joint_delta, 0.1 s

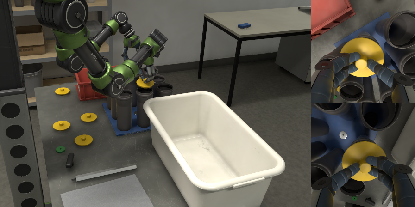R joints -35 26 84 39 -98 111, 490 153 275, 0 0 -100, 40 -91 0, 10, tips 0 -13 143, 12 13 145, -12 15 146. L joints 29 7 112 35 -97 128, 490 372 276, -1 0 -100, 82 -58 0, 11, tips 0 14 145, 12 -13 146, -12 -15 147. Torso joints 715. Base. Camera -37 -1298 1038, 32 80 -50, 93 -35 4

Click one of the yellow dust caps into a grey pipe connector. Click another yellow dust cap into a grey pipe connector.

R500500501500500500490t500518492i500483492m500480491 L493501497499502498489t500487495i500512495m500513495 B500500500
